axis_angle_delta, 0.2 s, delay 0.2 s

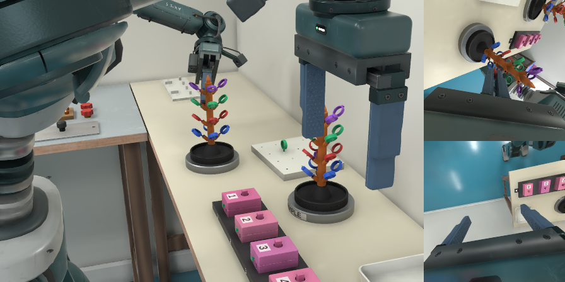R 315 -362 324, 0 0 -100, 0 100 0, 110. L 385 400 138, -29 -70 -66, -3 -68 73, 6. Base. Camera 88 -767 515, 24 90 -37, 96 -27 -5

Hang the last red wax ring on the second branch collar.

left position: 0.0 -0.4 -0.5; rotation: 0.76 -0.12 -0.64 0.7; gripper: 0.0
base: 0.0 0.0 0.0
